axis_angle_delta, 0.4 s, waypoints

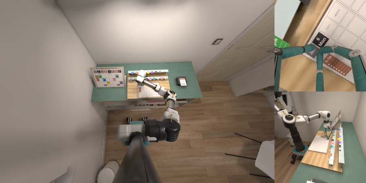R 596 -68 55, 6 0 -100, -100 -4 -6, 7, tips 0 -19 200, 5 2 198, -5 2 198. Base. Camera 35 -7 1194, 38 -1 -93, -2 -100 0

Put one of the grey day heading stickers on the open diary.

position: 1.8 5.8 0.4; rotation: 0.03 -1.00 -0.02 31.9; gripper: 0.4; thumb: 0.0 0.0 0.0; index: -0.2 0.0 0.0; middle: 0.2 0.0 -0.1
base: 0.0 0.0 0.0
